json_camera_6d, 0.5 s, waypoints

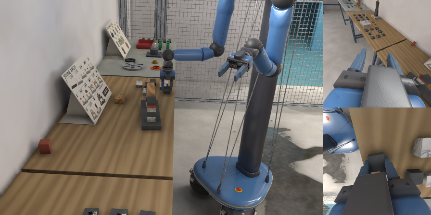R 34 -120 2028, -3 90 43, -100 0 -7, 43. L 276 -134 1300, -61 63 -49, -77 -30 57, 62. Base. Camera 796, 3 -90 -43
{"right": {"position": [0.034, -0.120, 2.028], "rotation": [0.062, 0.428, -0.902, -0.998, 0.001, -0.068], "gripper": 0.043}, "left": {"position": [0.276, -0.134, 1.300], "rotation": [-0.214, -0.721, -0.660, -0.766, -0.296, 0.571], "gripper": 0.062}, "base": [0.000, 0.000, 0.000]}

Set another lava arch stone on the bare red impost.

{"right": {"position": [-0.004, -0.171, 1.906], "rotation": [0.062, 0.428, -0.902, -0.998, 0.000, -0.069], "gripper": 0.035}, "left": {"position": [0.276, -0.134, 1.300], "rotation": [-0.214, -0.721, -0.660, -0.766, -0.296, 0.571], "gripper": 0.062}, "base": [0.000, 0.000, 0.000]}
